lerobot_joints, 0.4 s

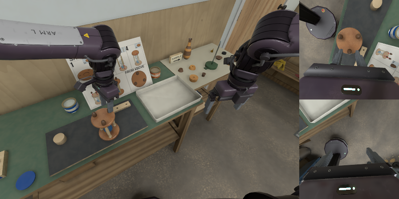R joints -17 130 17 123 -64 29 142, 398 -323 234, 0 0 -100, 0 -100 0, 110. L joints 119 11 -127 85 -73 34 -78, 511 107 187, -10 14 -98, 81 58 0, 40. Torso joints 788. Base. Camera 134 -14 636, 65 -10 -75, -15 -99 0
{"right_j1.pos": -16.8, "right_j2.pos": 129.7, "right_j3.pos": 16.9, "right_j4.pos": 122.9, "right_j5.pos": -63.9, "right_j6.pos": 28.6, "right_j7.pos": 141.6, "right_grip.pos": 100, "left_j1.pos": 119.5, "left_j2.pos": 10.9, "left_j3.pos": -127.3, "left_j4.pos": 85.2, "left_j5.pos": -72.5, "left_j6.pos": 33.6, "left_j7.pos": -77.7, "left_grip.pos": 36, "t1.pos": 787.9, "forward.pos": 0.0, "left.pos": 0.0, "turn_left.pos": 0.0}

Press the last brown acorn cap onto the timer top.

{"right_j1.pos": -16.9, "right_j2.pos": 129.7, "right_j3.pos": 16.9, "right_j4.pos": 122.8, "right_j5.pos": -63.9, "right_j6.pos": 28.6, "right_j7.pos": 141.5, "right_grip.pos": 100, "left_j1.pos": 129.4, "left_j2.pos": 19.9, "left_j3.pos": -124.9, "left_j4.pos": 104.6, "left_j5.pos": -72.7, "left_j6.pos": 34.5, "left_j7.pos": -69.2, "left_grip.pos": 36, "t1.pos": 787.7, "forward.pos": 0.1, "left.pos": -0.1, "turn_left.pos": 0.0}
